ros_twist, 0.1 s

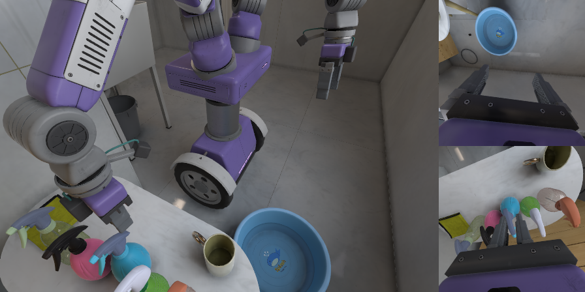R 125 -668 659, 0 0 -100, 99 -13 0, 20. L 407 -114 739, 14 -15 -98, 19 98 -12, 94. Camera 393 -740 1025, -36 64 -68, 88 47 -2

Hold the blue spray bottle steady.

right_twist: {linear: {x: -0.044, y: -0.076, z: -0.021}, angular: {x: 0.01, y: 0.01, z: 0.46}}
right_gripper: {position: 0.053}
left_twist: {linear: {x: 0.000, y: 0.000, z: 0.000}, angular: {x: 0.00, y: 0.00, z: 0.00}}
left_gripper: {position: 0.094}
